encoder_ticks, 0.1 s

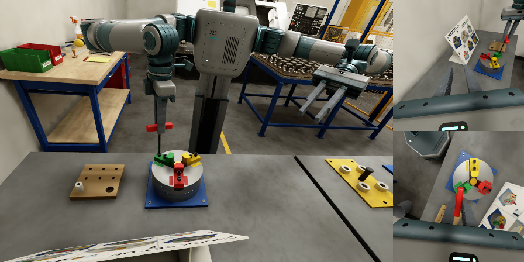R joints 86 33 -79 93 -93 99 -62, 649 -178 225, 0 0 -100, 86 51 0, 17. L joints 87 69 -80 119 -96 40 10, 658 247 352, 61 -57 -54, -68 -73 -1, 32. Torso joints 822. Base. Camera 1147 -49 567, -83 -2 -56, -10 99 12
3025,2427,1148,3106,988,3170,1347,17,3039,2833,1137,3399,951,2504,2163,32,822,0,0,2048

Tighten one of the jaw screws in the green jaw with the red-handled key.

3019,2425,1156,3105,984,3176,1733,0,3039,2833,1137,3399,951,2504,2163,32,822,0,0,2048
